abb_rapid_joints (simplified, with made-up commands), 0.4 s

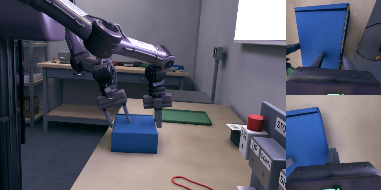R joints 57 12 -74 61 -72 -37 42, 536 -37 72, 14 0 -99, 99 -8 14, 0. L joints 16 15 -61 100 -34 -83 5, 378 -32 73, 34 0 -94, -94 0 -34, 61. Torso joints 897. Base. Camera 415 -1121 408, 4 98 -20, 100 -3 6
T_ROB_R: MoveAbsJ [56.6,11.8,-74.2,61.3,-72.2,-37.3,42.1], v10, fine, tool0;
T_ROB_R: g_MoveTo 0.0;
T_ROB_L: MoveAbsJ [16.1,15.4,-60.5,99.9,-33.8,-83.5,5.3], v10, fine, tool0;
T_ROB_L: g_MoveTo 60.7;
Set_torso [897.2];
Set_base [0.0,0.0,0.0];

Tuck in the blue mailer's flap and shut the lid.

T_ROB_R: MoveAbsJ [55.8,15.3,-73.5,66.6,-70.8,-37.8,42.9], v60, fine, tool0;
T_ROB_L: MoveAbsJ [14.5,15.3,-58.7,102.3,-34.6,-85.6,5.0], v30, fine, tool0;
T_ROB_L: g_MoveTo 60.3;
